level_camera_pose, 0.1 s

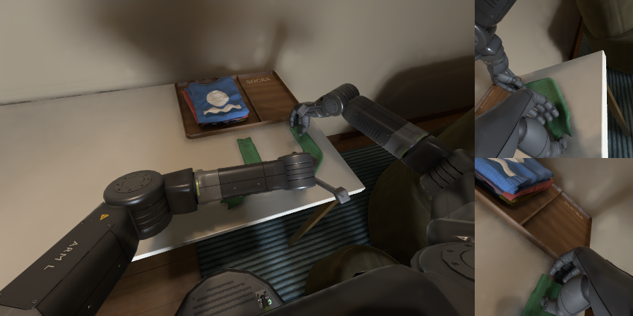R 253 530 550, 1 100 -2, -34 2 94, 36, tips 15 21 124, 21 73 126, 4 72 125, -13 74 122, -27 75 110. L 221 529 320, 5 100 7, -57 9 -82, 36, tips 15 -21 124, 21 -72 125, 4 -72 125, -12 -73 122, -27 -75 110. Base. Head -17 49. Camera 1325, 4 80 60, 100 -5 0
R563632387501600498466502594036t500500500i500500500m500500500r500500500l500500500 L555632330505600507443509418036t500500500i500500500m500500500r500500500l500500500 B500500500 E500500

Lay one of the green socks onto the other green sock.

R563633387501600498466503594027t501508498i500495499m500498500r500492500l500493500 L556633331505600507443509418031t500495499i500504499m500501500r500506500l500507500
